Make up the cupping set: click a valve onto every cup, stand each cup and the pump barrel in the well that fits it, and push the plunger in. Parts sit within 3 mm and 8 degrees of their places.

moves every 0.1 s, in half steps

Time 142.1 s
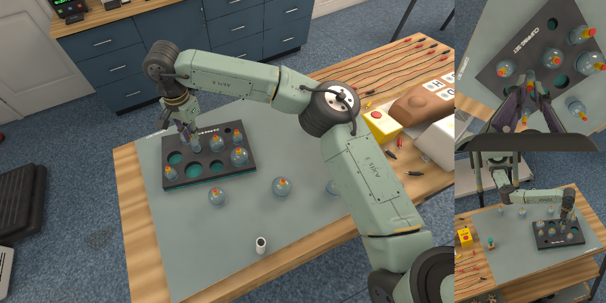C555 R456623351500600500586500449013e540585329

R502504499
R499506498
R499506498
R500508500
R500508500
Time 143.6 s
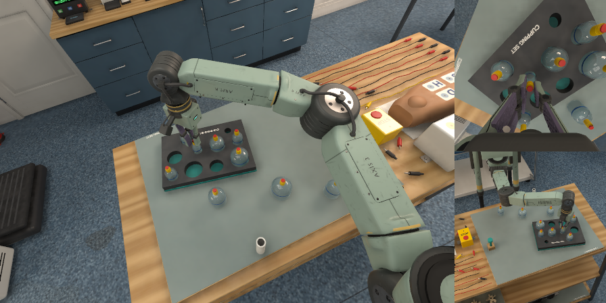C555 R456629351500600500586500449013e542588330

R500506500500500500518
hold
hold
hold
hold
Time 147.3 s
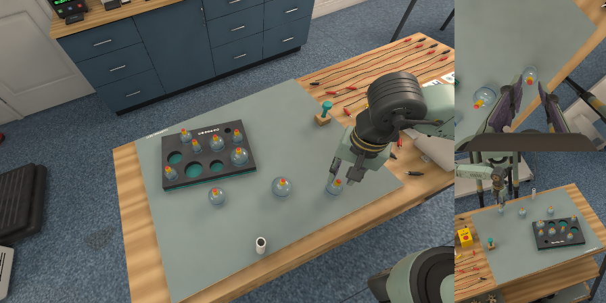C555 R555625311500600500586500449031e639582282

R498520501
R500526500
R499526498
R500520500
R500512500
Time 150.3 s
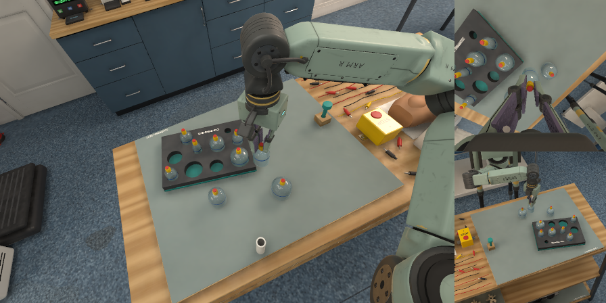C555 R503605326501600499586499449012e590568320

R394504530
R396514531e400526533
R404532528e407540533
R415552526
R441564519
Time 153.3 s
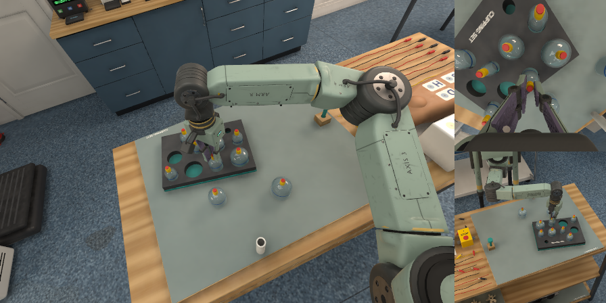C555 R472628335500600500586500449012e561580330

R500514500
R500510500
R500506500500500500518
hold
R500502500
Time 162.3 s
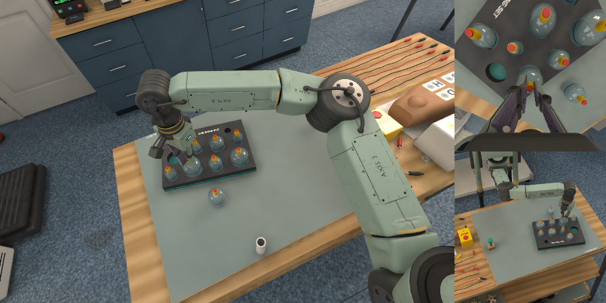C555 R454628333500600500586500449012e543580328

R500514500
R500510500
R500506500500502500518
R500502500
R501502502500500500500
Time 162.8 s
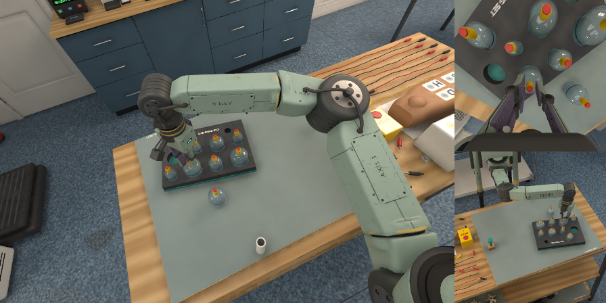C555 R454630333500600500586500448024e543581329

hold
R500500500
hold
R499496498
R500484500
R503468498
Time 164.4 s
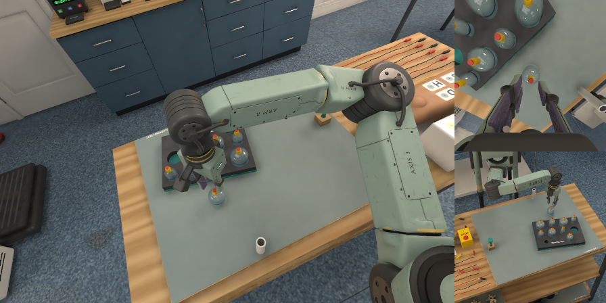C555 R473623309500600500586500449031e560577329

R501516497
hold
hold
hold
hold
R498510501
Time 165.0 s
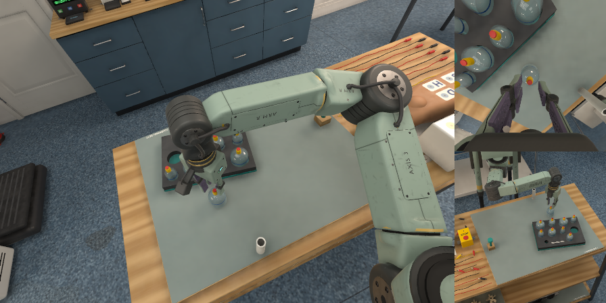C555 R473625308500600500586500449031e560578330

R498520501
R498526501
R500526500
R500520500
R500512500
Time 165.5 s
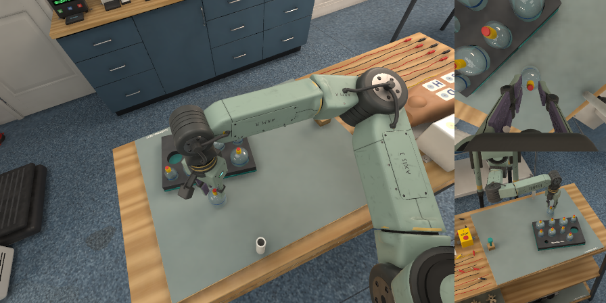C555 R473631308500600500586500449031e560581331

R500506500
hold
hold
R500500500500500500469
hold
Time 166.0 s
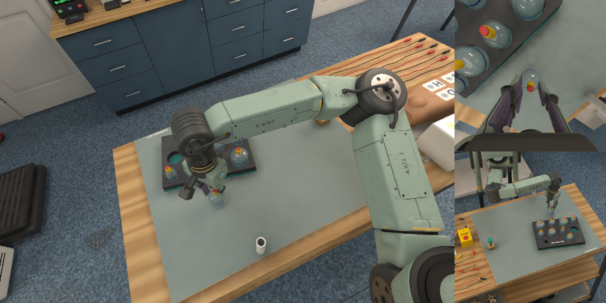C555 R473632308500600500586500449027e560581331

hold
hold
hold
hold
hold
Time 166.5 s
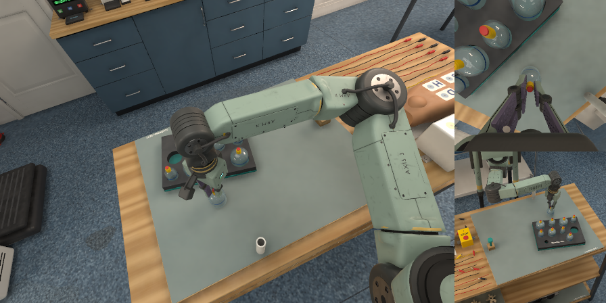C555 R473632308500600500586500449013e560581331

hold
R500492500
R500478500
R496456505
R488430510
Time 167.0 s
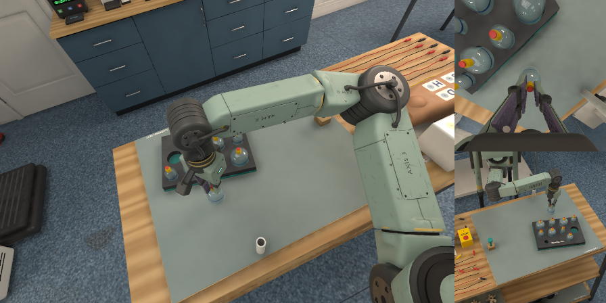C555 R473625309500600500586500449013e560579330

R476420522
R462422537
R448436552
R437452562
R433468567
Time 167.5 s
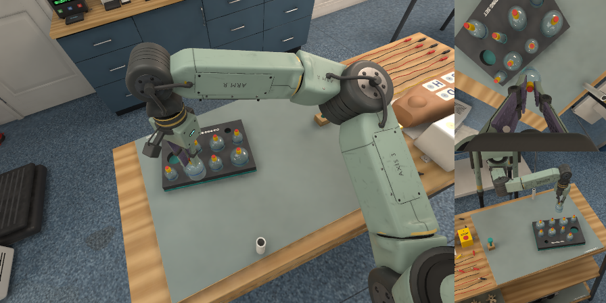C555 R460607322501600499586499449012e548573326

R430480569
R430492572
R428506570
R430524569
R439544561
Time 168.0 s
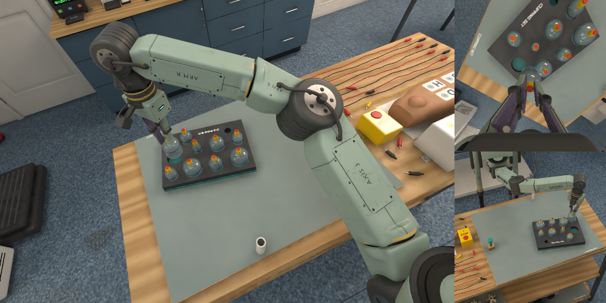C555 R442608340501600499586499449012e526575320

R454560546
R473568529
R488562515
R496544505
R498526501
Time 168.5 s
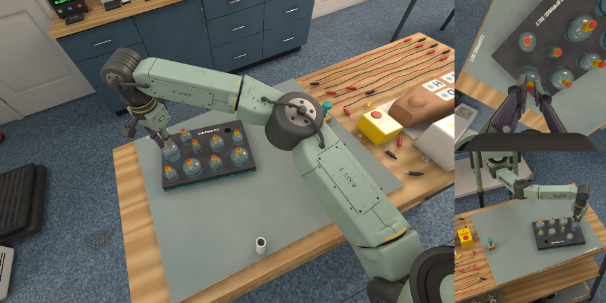C555 R436623345500600500586500449012e520583321

hold
hold
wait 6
R500502500
R500504500
R501506502
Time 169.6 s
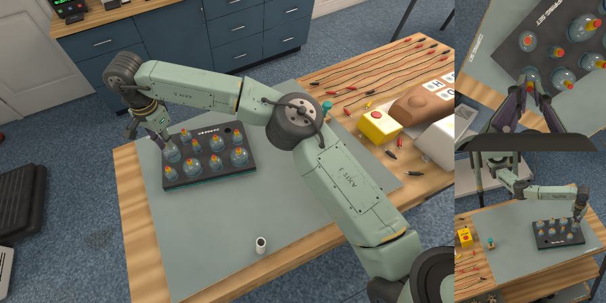C555 R436624345500600500586500449012e521584321

R501508502
R500510500
R500510500
R500508500
hold
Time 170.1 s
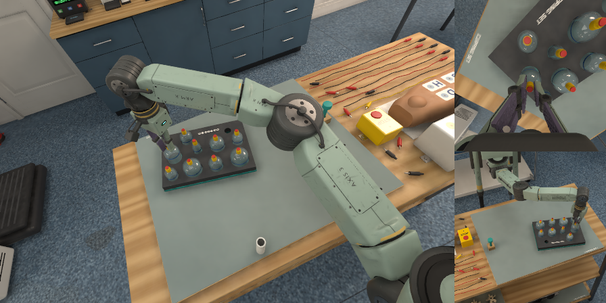C555 R436626345500600500586500449012e521585322

hold
R500500500
hold
R500502500
R500508500
R500514500
R500516500
R500514500
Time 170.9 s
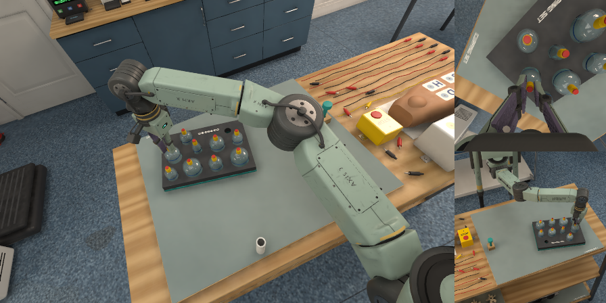C555 R436629345500600500586500449012e522586322

R502508499
R502506499500500500518
hold
hold
hold
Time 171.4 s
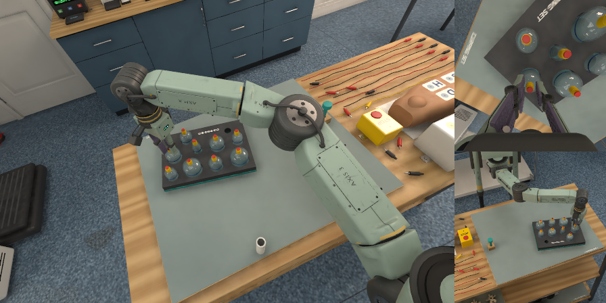C555 R437630345500600500586500449025e522587323

hold
hold
R500498500
R500484500
R501468497500500500508
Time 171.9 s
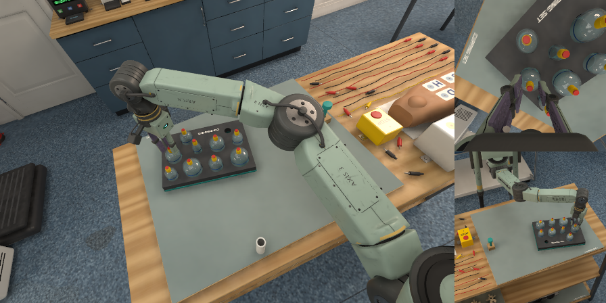C555 R437628345500600500586500449031e522586323

R510448489
R521436477
R541444460
R553464442
R564482433
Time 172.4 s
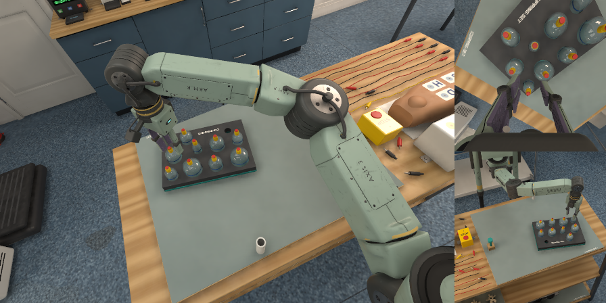C555 R446615335500600501586501449039e531579324

R568490425
R571492421
R570492424
R568494425
R568494425
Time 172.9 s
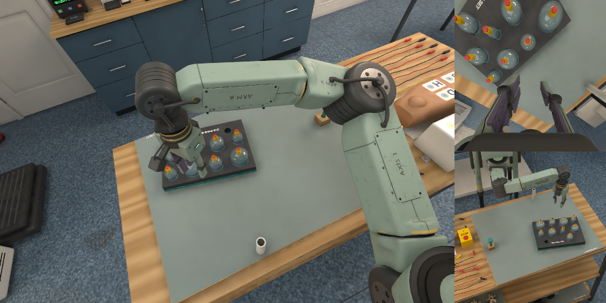C555 R465613314500600501586501449039e550574327

R568494425
R569494422
R571496421
R572498423
R570500424
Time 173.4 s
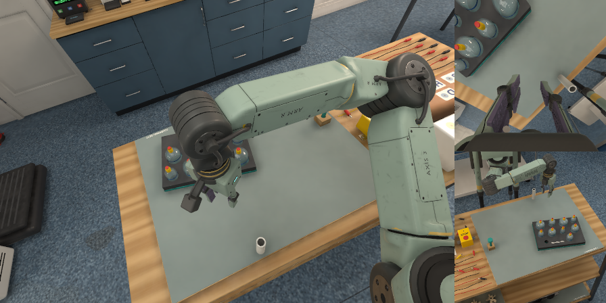C555 R483612294500600501586501449039e564571326

R568502425
R567508423
R565516427
R553528442e519512504
R538536459e499536517
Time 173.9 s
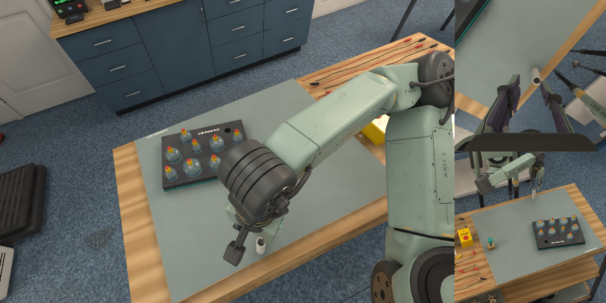C555 R500617276500600501586501448039e573570325

R521534477e491538520
R506526491
R501514497
hold
hold
hold
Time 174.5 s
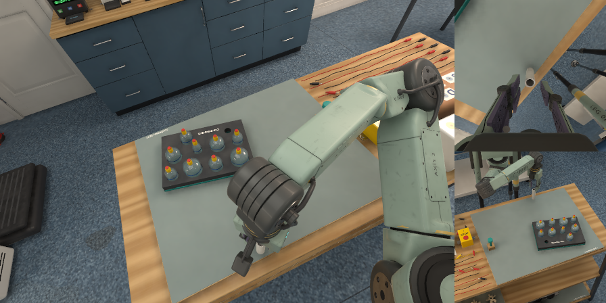C555 R501621274500600500586500449039e572575328

hold
R500512500
R500526500
R500532500
R500530500
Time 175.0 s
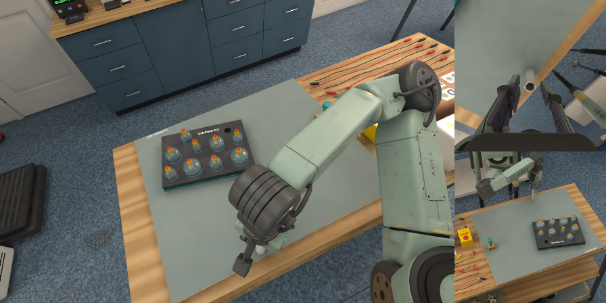C555 R501627274500600500586500449039e572577329

R500522500
R500514500
R500508500
hold
hold
R500500500500500500461
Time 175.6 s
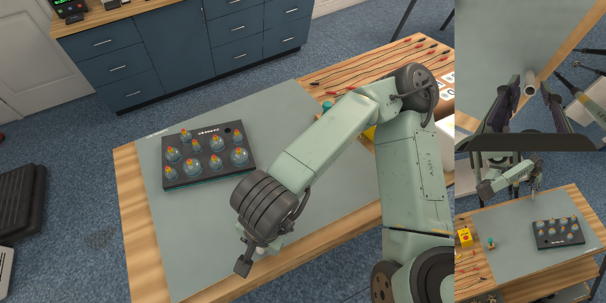C555 R501629274500600500586500448039e572578329

hold
hold
hold
hold
hold
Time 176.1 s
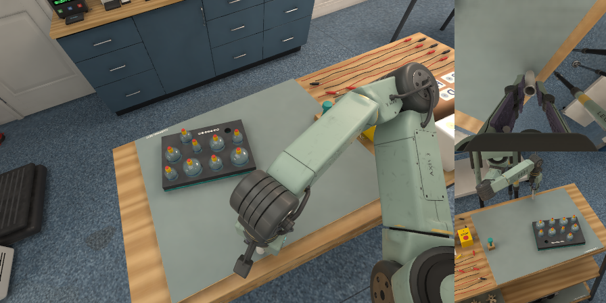C555 R501629274500600500586500448020e572578329

hold
hold
R500496500
R499484503
R498468511
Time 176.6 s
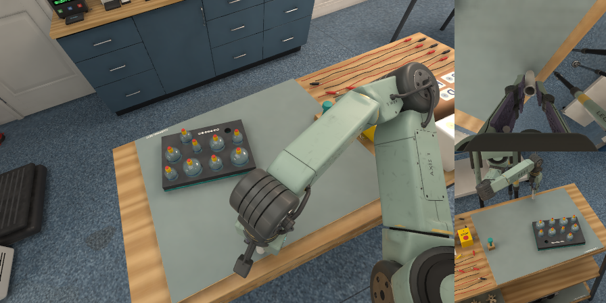C555 R501628274500600500586500449020e572578329

R492454536
R487448561
R483452580
R480456594
R478462600
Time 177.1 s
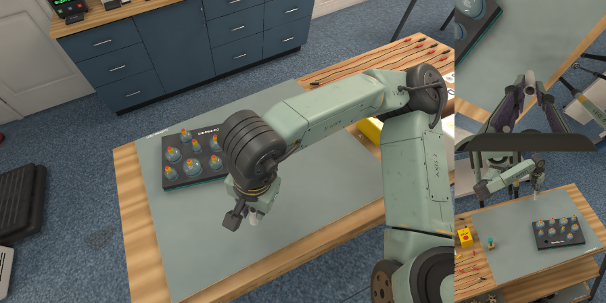C555 R498615291500600499586499449020e576579329

R478466600
R478470600e510476489
R477470605e506470487
R477470605e494484494
R476474603
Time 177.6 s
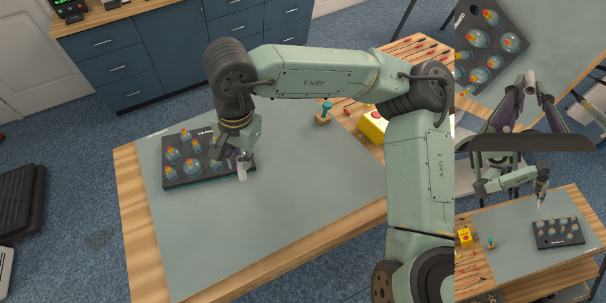C555 R492607318500600499586499449020e576577328

R477478605
R477482605
R476486603
R474492604
R476502606
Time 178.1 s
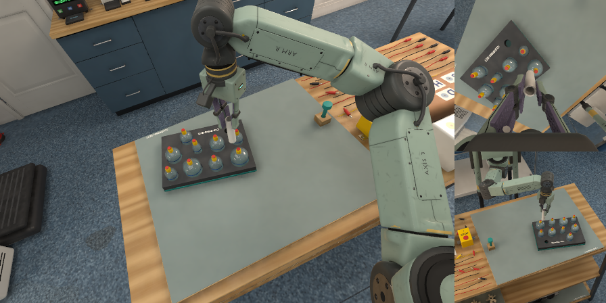C555 R486602346500600499586499448020e567577329

R477514605
R480534594
R480552577
R487568554
R492572531
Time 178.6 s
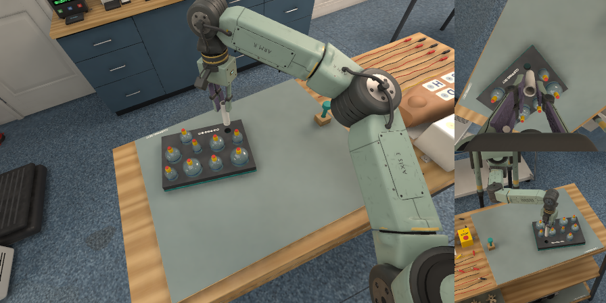C555 R482612368501600499586499448020e557582331

R495558515
R498536504e511508502
R500518500
R500504500
hold
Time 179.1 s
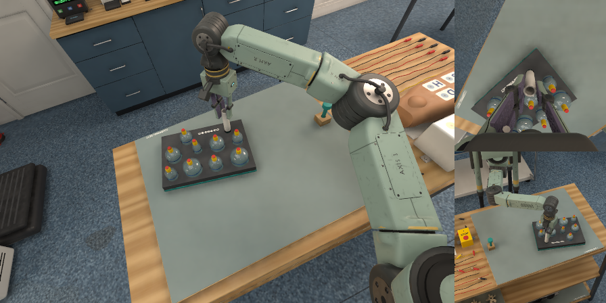C555 R481621370500600500586500448020e559585332

hold
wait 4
R500502500
R500504500
R500506500
R500508500
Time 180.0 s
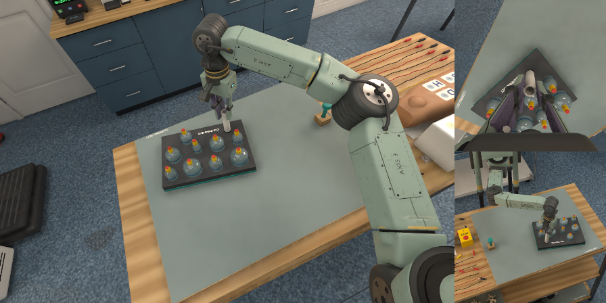C555 R481622370500600500586500448020e559585332

R500510500
R500510500
R500508500
R500504500
R500502500
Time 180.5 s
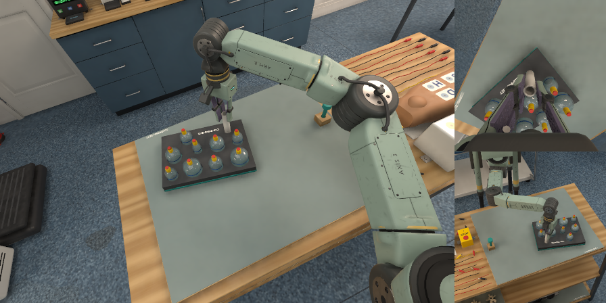C555 R481624370500600500586500448020e560587332

hold
hold
R500506500
R500514500
R500516500
R500514500
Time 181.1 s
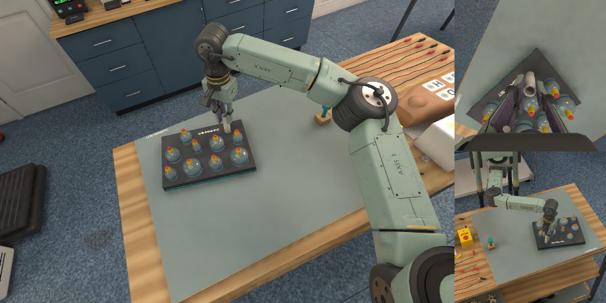C555 R481627370500600500586500448020e560588333

R500510500
R500506500500500500519
hold
hold
hold
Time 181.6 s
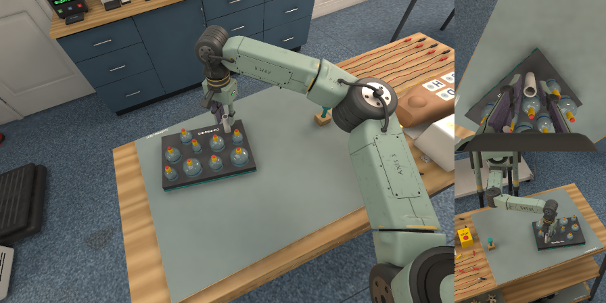C555 R481628370500600500586500449036e560588333

R500500500
hold
R500498500
R500486500
R503466501500500500508
R512440500
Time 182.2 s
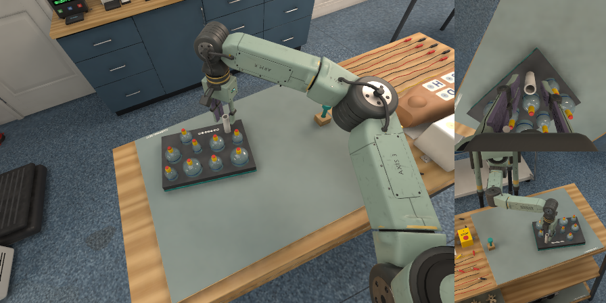C555 R481624370500600500586500448041e560587332

R524422501
R549426506
R572442508
R590470511
R599488510
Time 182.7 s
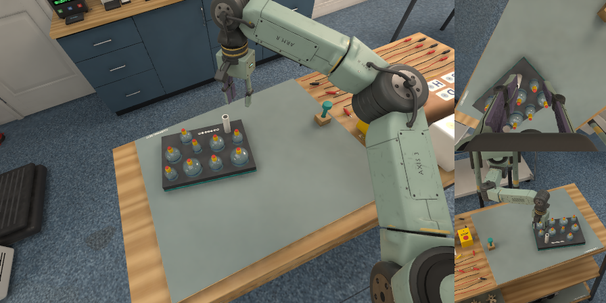C555 R496608372500600500586500448047e570579330

R602500511
R606504513e587496480
R603506512e584488472
R605504511e580492470
R602506511e573504472
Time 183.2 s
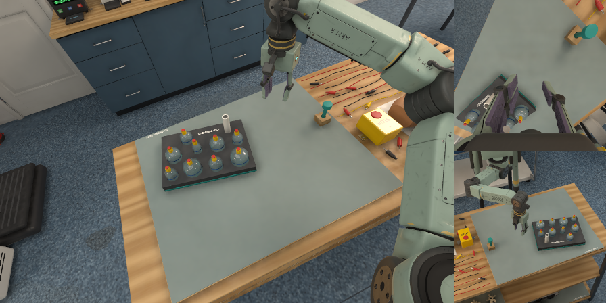C555 R524609374500600501586500449047e593578324

R603508512e570510472
R605512511
R605514511
R599520510e559496459
R595528510e554492458
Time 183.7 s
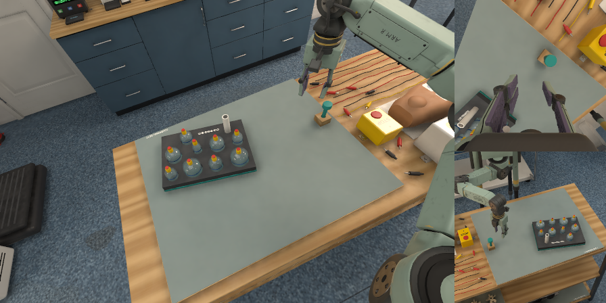C555 R552613377500600500586500449047e611580315

R579536508500500500500
R556542506
R528538503
R510528501
R500514500
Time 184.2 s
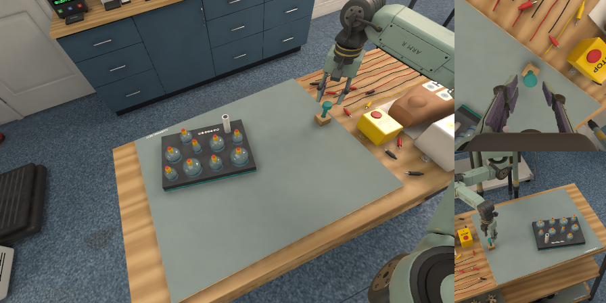C555 R565622379500600500586500449047e619584310

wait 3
R500500500
hold
hold
R500510500
R500518500
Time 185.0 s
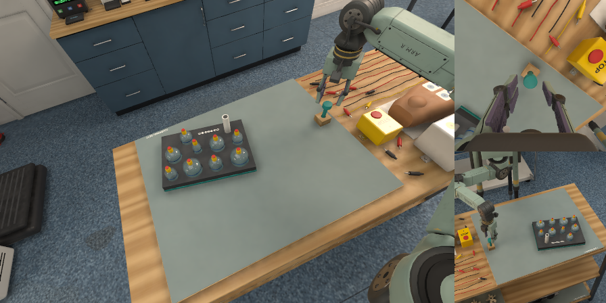C555 R565623379500600500586500449047e620585310

R501522502
R500522500
R500518500
R500512500
hold
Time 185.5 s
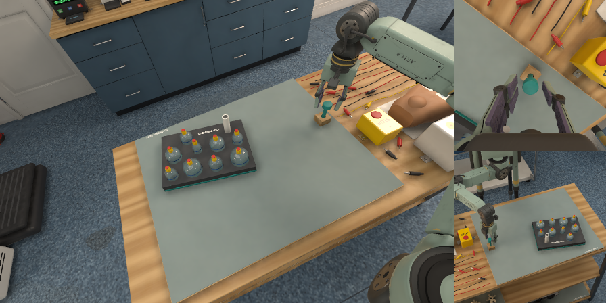C555 R565628379500600500586500449047e620587310

R500502500
R500500500500500500460
R500500500500500500460
R500500500500500500460
R500500500500500500460
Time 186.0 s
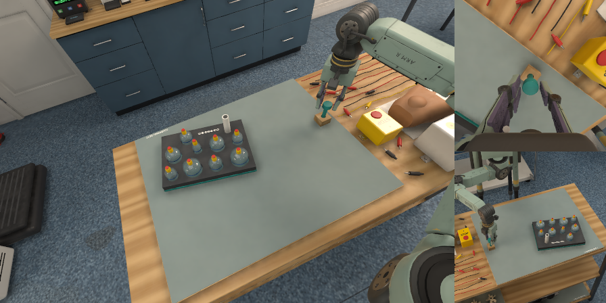C555 R565629379500600500586500449033e621587310

hold
hold
hold
hold
R500498500
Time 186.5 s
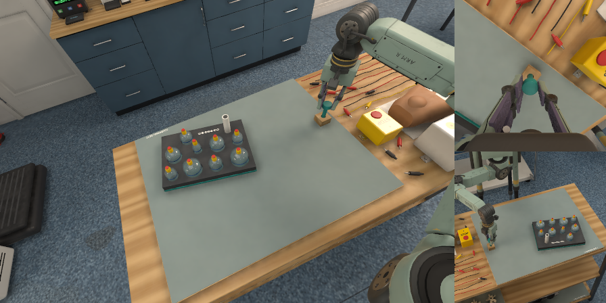C555 R565629379500600500586500449028e621587310

R500484500
R500466500
R492448498
R479436497
R452436495
